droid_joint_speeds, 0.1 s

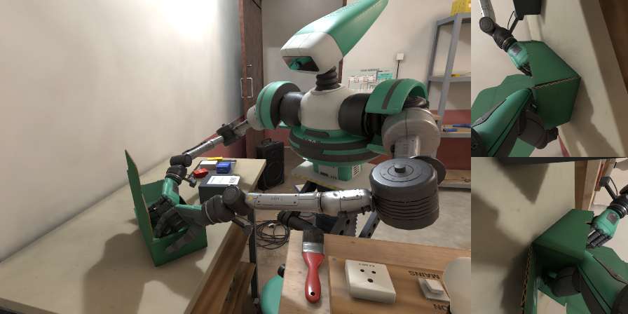R joints 22 63 -23 108 75 -34 -93, 574 -284 21, 81 -15 -57, 4 98 -19, 0, tips 16 43 122, 16 55 125, 3 50 125, -12 47 120, -28 49 109. L joints 85 27 -96 94 23 -24 -11, 605 -80 51, 83 -10 -55, 12 99 0, 30, tips 13 -26 124, 21 -72 125, 4 -69 124, -13 -69 121, -27 -71 110. Torso joints 191. Base. Camera 781 479 456, -56 -77 -31, -80 60 -6

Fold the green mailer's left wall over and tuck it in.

[0.00, 0.00, 0.00, 0.00, 0.00, 0.00, 0.00, 1.00, 0.000, 0.000, 0.000, 0.000, 0.000, 0.000, 0.000, 0.000, 0.000, 0.000, 0.000, 0.000, 0.000, 0.000, 0.000, 0.00, 0.00, 0.00, 0.00, 0.00, 0.00, 0.00, 0.67, 0.000, 0.000, 0.000, 0.000, 0.000, 0.000, 0.003, 0.001, 0.009, 0.000, 0.000, 0.000, 0.000, 0.000, 0.000, 0.000, 0.000, 0.000, 0.00]
